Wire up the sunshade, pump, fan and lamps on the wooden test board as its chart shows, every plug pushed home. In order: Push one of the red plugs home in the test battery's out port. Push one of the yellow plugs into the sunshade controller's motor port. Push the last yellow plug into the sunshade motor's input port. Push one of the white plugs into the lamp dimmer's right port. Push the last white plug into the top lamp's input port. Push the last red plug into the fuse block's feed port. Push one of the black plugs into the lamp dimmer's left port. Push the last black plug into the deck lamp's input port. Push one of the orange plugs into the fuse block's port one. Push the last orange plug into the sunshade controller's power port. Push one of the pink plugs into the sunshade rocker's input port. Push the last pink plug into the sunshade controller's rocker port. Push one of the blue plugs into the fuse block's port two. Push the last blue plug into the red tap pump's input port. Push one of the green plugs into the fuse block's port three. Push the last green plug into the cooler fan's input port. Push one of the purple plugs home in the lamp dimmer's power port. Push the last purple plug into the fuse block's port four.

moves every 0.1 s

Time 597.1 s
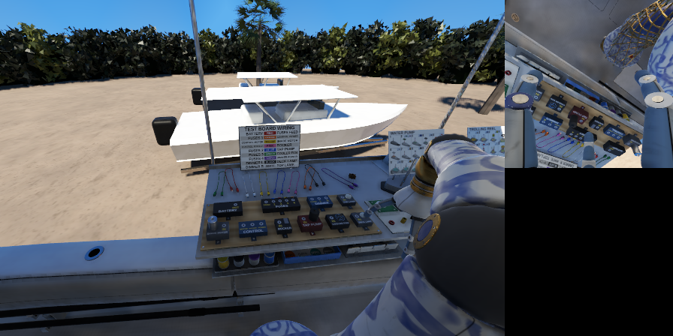C533 R606610332500600500401500485142t500418647i571541647m429541647e554541270 E490533

Rt500501500i499499500m501499500
Rt500503500i495497501m505497501
Rt500521506i480488506m520488506
Rt500530507i480488505m520488505
Rt500530506i480488504m520488504
Rt500534500i479488501m521488501
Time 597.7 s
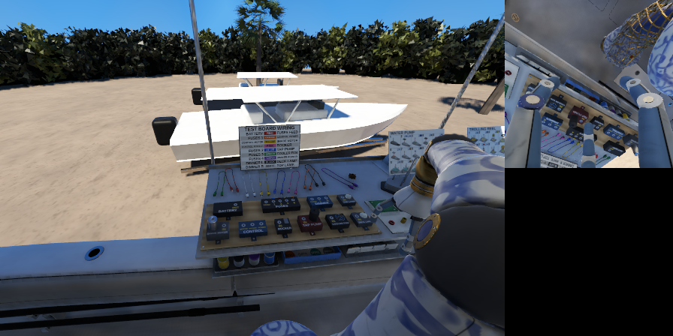C533 R606610332500600500401500485104t500442653i553530652m447530652e554541270 E490533

Rt500537494i479489500m521489500
Rt500537489i480489498m520489498
Rt500534484i481489496m519489496
Rt500531480i485491496m515491496
Rt500527476i490494496m510494496
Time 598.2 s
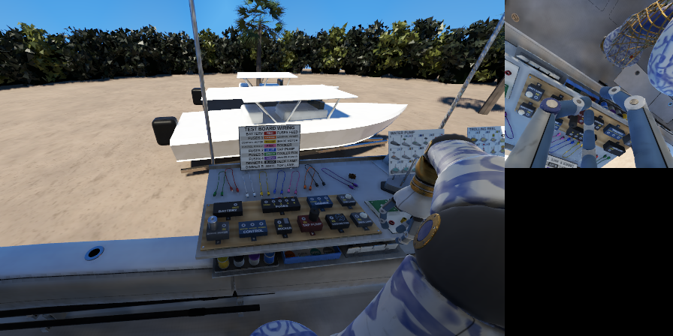C533 R606610332500600500401500485024t500496640i524514650m476514650e554541270 E490533

Rt500522477
Rt500517479
Rt500511481
R500503500
R500509500t500502493e500509500
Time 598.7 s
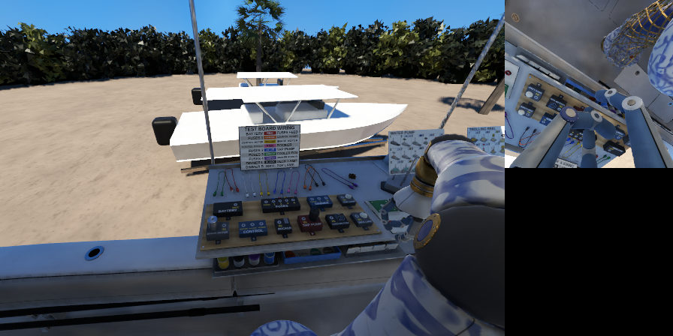C533 R606610332500600500401500485029t500528605i517510647m483510647e554541270 E490533

R500517500t500500495e500518500
R500523500e500522500
R500525500e500521500
R500523500e500521500
R500517500e500521500
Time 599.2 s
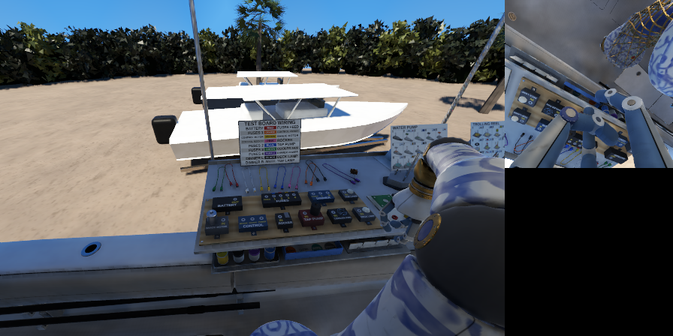C533 R606611332500600499401500485029t500528600i517510647m483510647e554541270 E490533

R500510500t500500501e499517500
hold
Rt500500502
Rt500501502
hold
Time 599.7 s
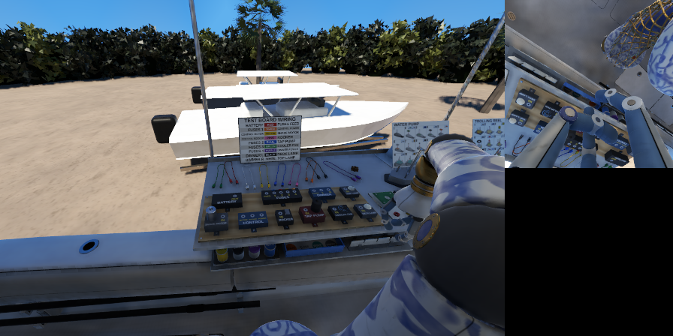C533 R606610332500600500401500485029t500528602i517510647m483510647e554541270 E490533

hold
B502500500
B507500499
B513500498
B520499497
B527499496
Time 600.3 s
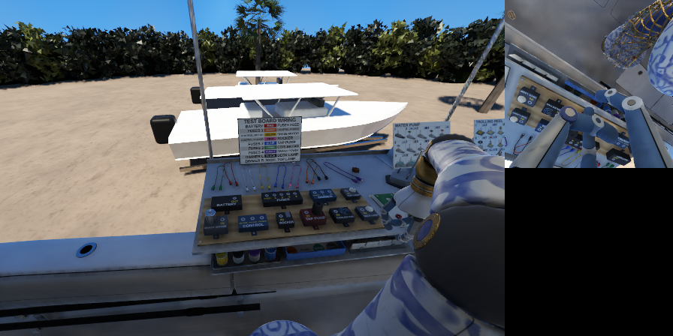C533 R606610332500600500401500485029t500529603i517510647m483510647e554541271 E490533

B533499495
B538499495
B541498495
B544498494
B546498493
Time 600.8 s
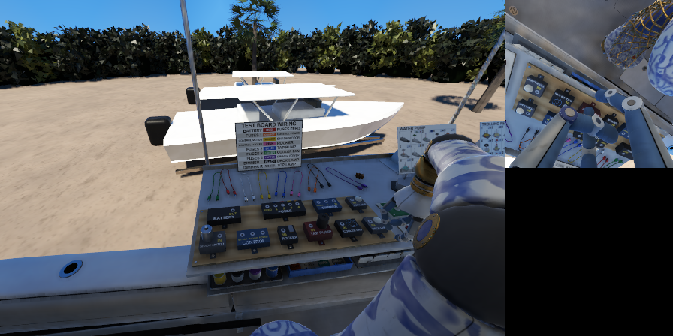C533 R606610332500600500401500485029t500529602i517510647m483510647e554541270 E490533

B547498493
B546498494
B545499494
B542499494
B537499495
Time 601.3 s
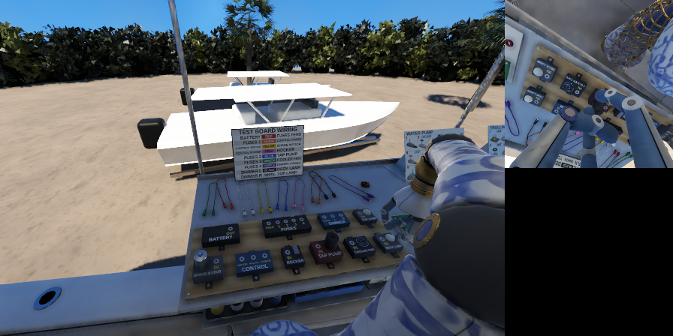C533 R606610332500600499401500485029t500529602i517510647m483510647e554541270 E490533

B532499495
B526499496
B520499497
B513499498
hold
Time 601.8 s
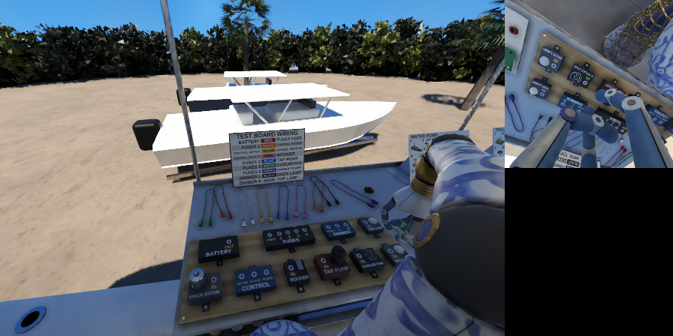C533 R606610332500600499401500485029t500529603i517510647m483510647e554541271 E490533

hold
hold
hold
E500501
E501516
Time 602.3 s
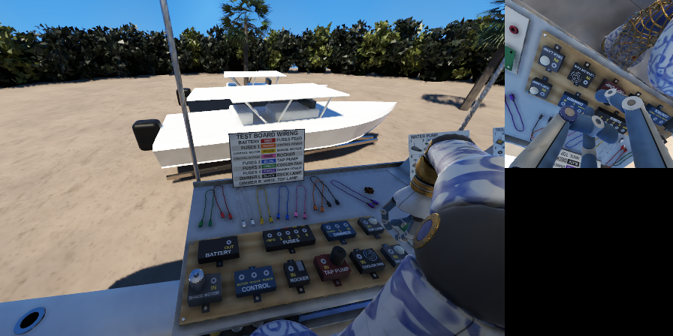C533 R606610332500600500401500485029t500529602i517510647m483510647e554541270 E490533

E503543
E505570
E506581
E505569
hold
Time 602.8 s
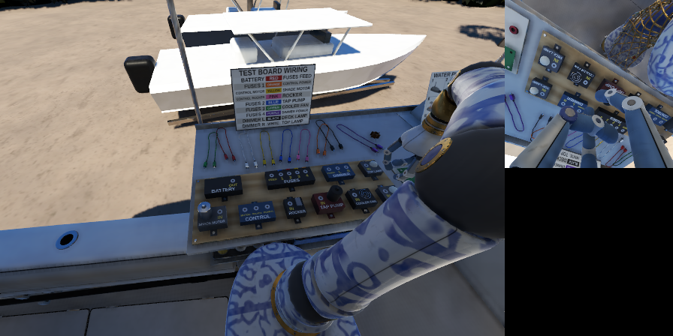C551 R609602332500600500401500487029t500529602i517510647m483510647e555534272 E492551

hold
hold
hold
hold
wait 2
R489501506500504500500
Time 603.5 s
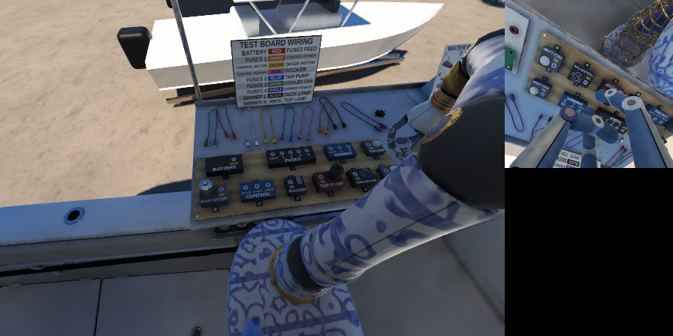C555 R609601333500600500401500488029t500529602i517510647m483510647e555532273 E492555

R476503514500508501500
R463504520500511501500
R457505524500513501500
R452506527500515501500
R450506529501516502500
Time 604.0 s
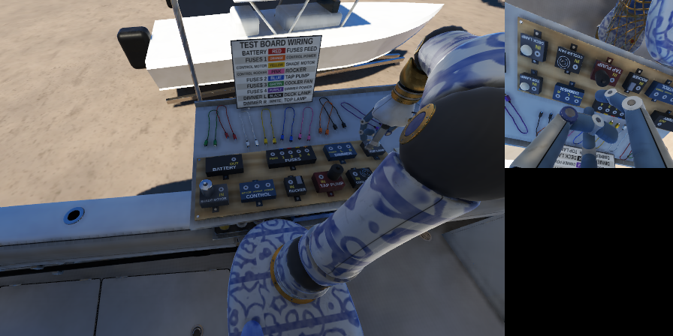C555 R590603344499600500400499509029t500529602i517510647m483510647e550531275 E492555

R449506528501516502500
R449506528500516502500
R448507529500516502500
R449507529501516502500
R449506529501516502500
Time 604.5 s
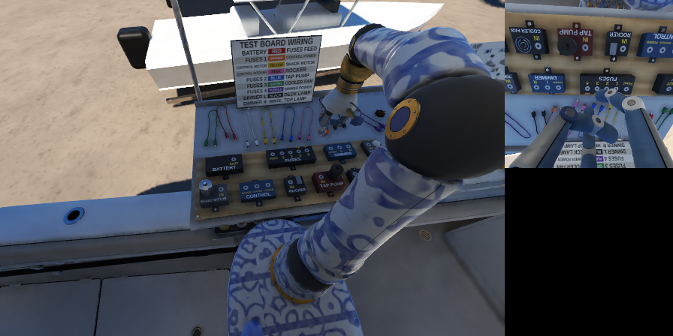C555 R562607360497600501408497539029t500529603i517510647m483510647e549532281 E492555

R449506529501516502500
R449507529501516502500e506508524
R449507529501516502500e504510527
R449506529502516501500e499511530
R449506529502516501500
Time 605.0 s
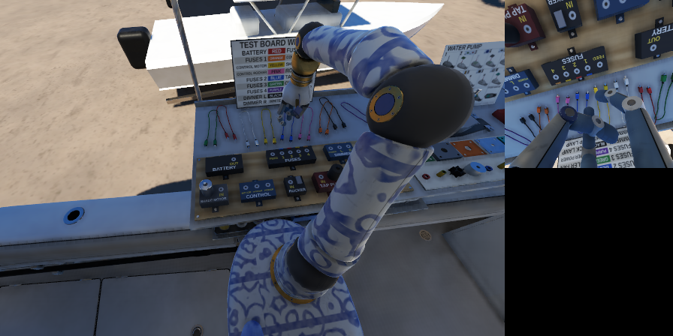C555 R534611376496600503424495564029t500529602i517510647m483510647e551537296 E492555

R449506529501516502500
R449507529501515502500
R449508529502516501500
R449510529502516501500
R452517528500515500500
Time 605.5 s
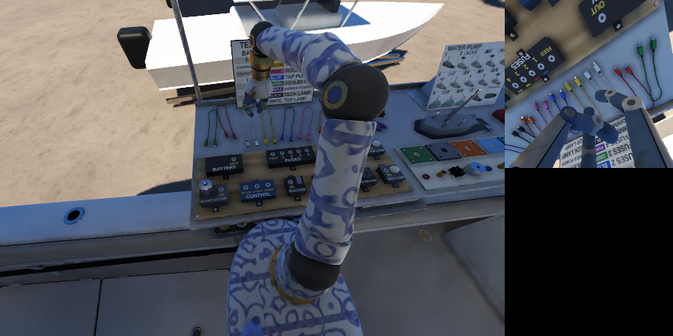C555 R507615393496600505446493584029t500529602i517510647m483510647e542547315 E492555

R455526527499514499500
R461536524498513498500
R468544520496512498500
R475545516496509498500
R481542513496507498500
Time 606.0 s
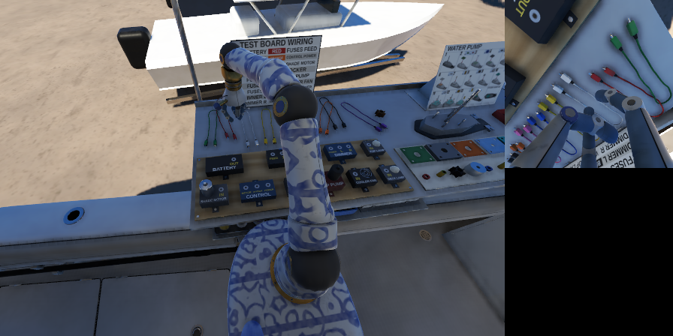C555 R487634404500600499466501594029t500529603i517510647m483510647e525567333 E492555

R486534510496506499500
R490526507497504499500
R495514504
R499504501
hold
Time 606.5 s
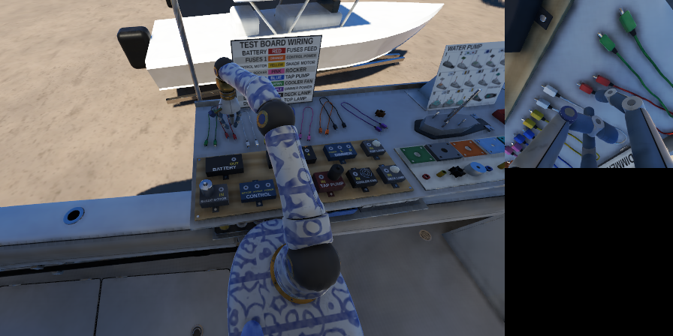C555 R482646407502600494472506596029t500529602i517510647m483510647e518579339 E492555

hold
hold
hold
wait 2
R500499501
hold
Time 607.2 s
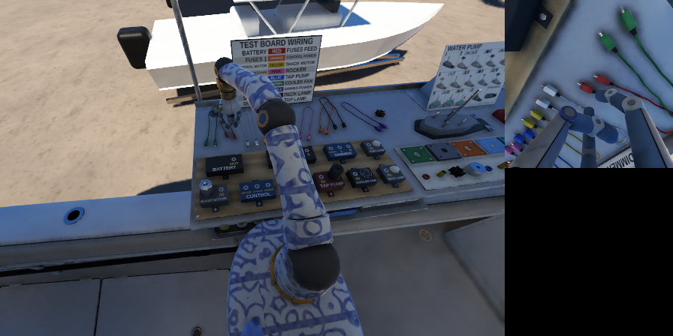C555 R482645407502600494472506596029t500529602i517510647m483510647e518579339 E492555

hold
hold
R503514500499501500500
R506527500498500500500
R507528501498500499500
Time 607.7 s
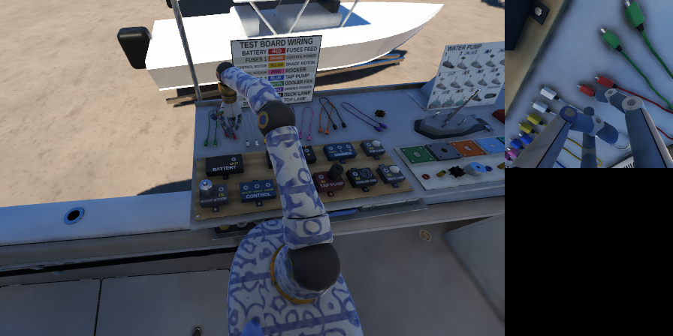C555 R483651407502600493472507596029t500529602i517510647m483510647e519581340 E492555

R505521500499500499500
R502512500
R501503500
hold
hold
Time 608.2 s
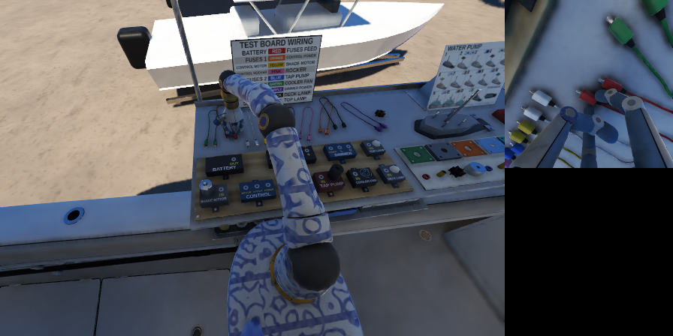C555 R485657407503600492472509596029t500529602i517510647m483510647e519583341 E492555

R500500500
R500501500
R500503500
R500503500
R500503500
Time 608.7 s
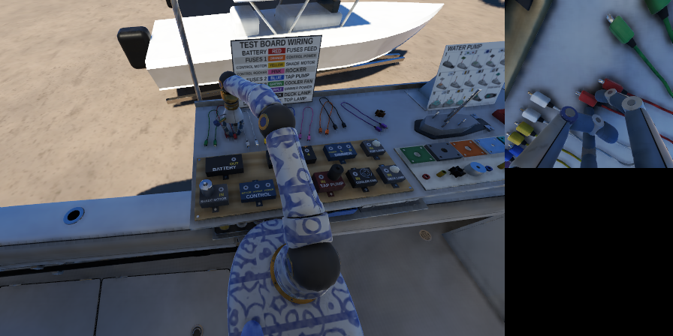C555 R485658408503600492472509596029t500529603i517510647m483510647e519583341 E492555

R500503500
R500504500i499500500
R500499500
Rm501500500
R500500500
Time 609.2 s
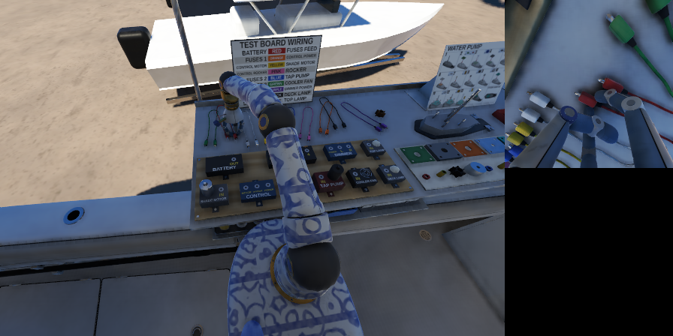C555 R485658408503600492472509596028t500529602i516510647m483510647e519583341 E492555

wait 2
Ri501500500
R500499500m499500500
Ri502500500
R500499500500499500500i501500500
hold
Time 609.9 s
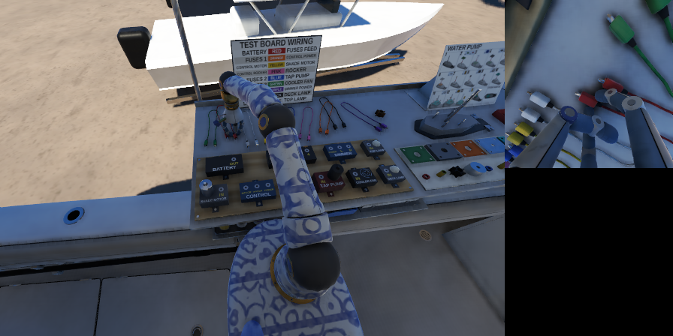C555 R485658408503600492472509596029t500529602i517510647m483509646e519583341 E492555

R500499500i499500500
hold
hold
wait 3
R500500499
hold
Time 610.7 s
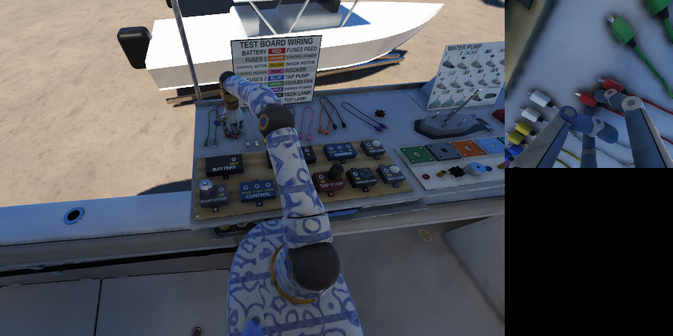C555 R485658407503600492472509595029t500529602i516510647m483509646e519583341 E492555

hold
hold
Ri492495500m508495500
Ri483490490m517490490
Ri483490490m517490490
Ri482491489m518492489
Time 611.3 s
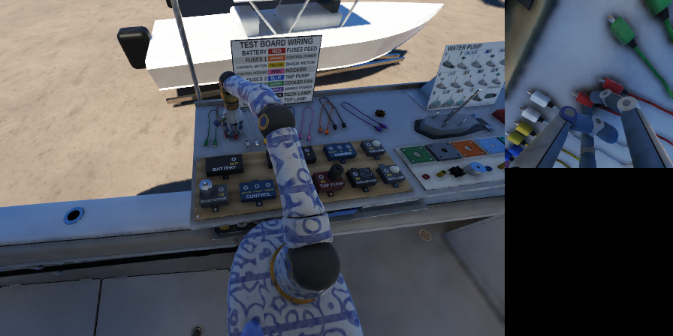C555 R485658407503600492472509595021t500529602i512504645m487504645e519583341 E492555

Ri480496489m520497489
Ri479499489m522500489
Ri479500489
Rt500499499
Ri479499488
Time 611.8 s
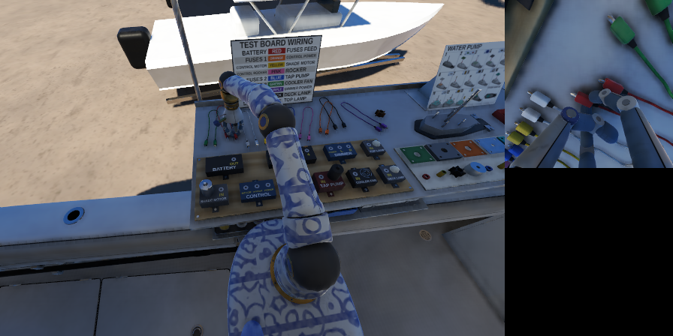C555 R485658407503600492472509595019t500529602i512502644m488502644e519583341 E492555

hold
hold
R500486500502500501500
R500471499504501502500
R499457498507501503500
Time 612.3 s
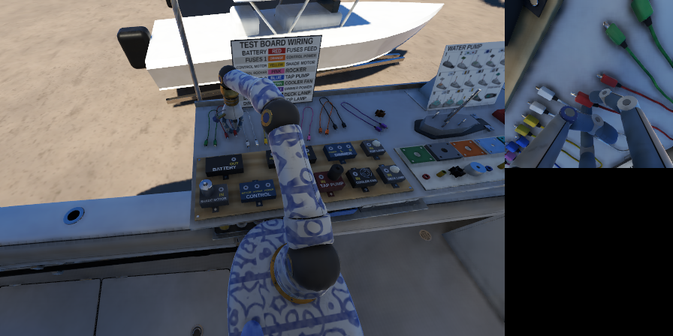C555 R485650407501600496472504596019t500528602i512502644m488502644e520578339 E492555

R498448499509501503500
R494443500511501503500
R489441500513502504500
R484442500515502505500
R481443501517502505500
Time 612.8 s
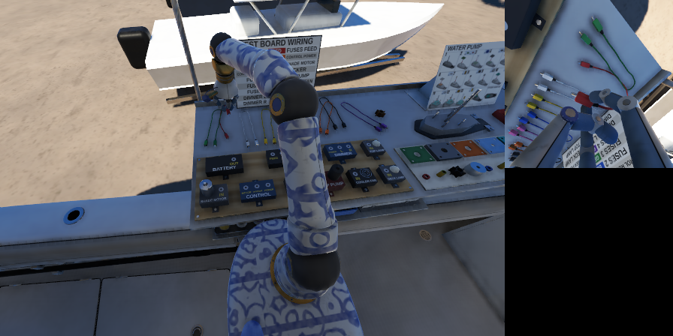C555 R479619408494598521475478594019t500528602i512502644m488502644e523558327 E492555

R479443501518502505500
R478444501518502505500
R478444502519502505500e498480476
R478445502519502505500e498483477
R480444502519502505500e496484477
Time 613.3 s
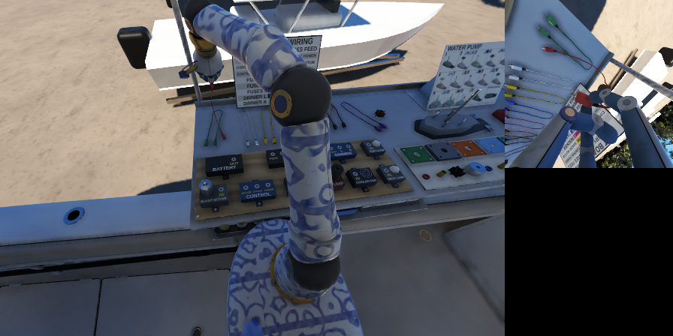C555 R468591410488586550481448583019t500528602i512502644m488502644e522546313 E492555

R483442501520502505500e496485477
R487441501521502504500
R492441500521502504500
R496441500521502504500
R499441500521503504500
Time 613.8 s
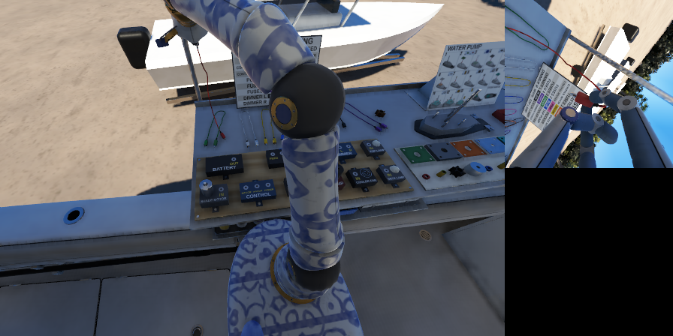C555 R462555412485557581490417556019t500528602i512502644m488502644e520539300 E492555

R499442500521503504500
R499442500520502504500
R500446500519502504500
R500452501518502503500
R500461500514501502500
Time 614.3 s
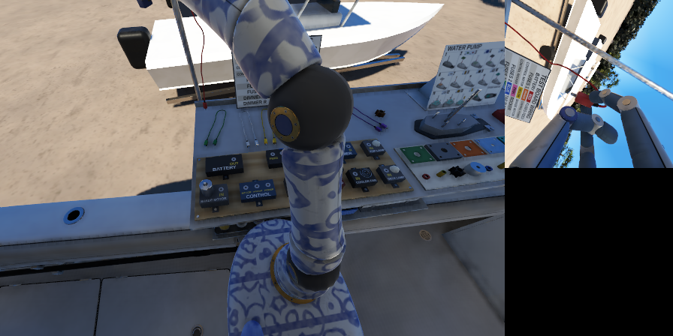C555 R461525412486525596497403525019t500528602i512502644m488502644e519536293 E492555

R500472500510501501500
R502485501506501501500
R502496501
R505501500501500500500
R507502499501500500500
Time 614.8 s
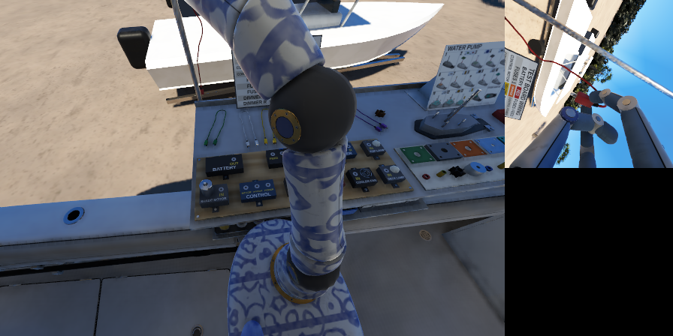C555 R463520412487518597498402518019t500528602i512502644m488502644e519536292 E492555

R509502499
R510502499
R511502498
R511502498
R510502498
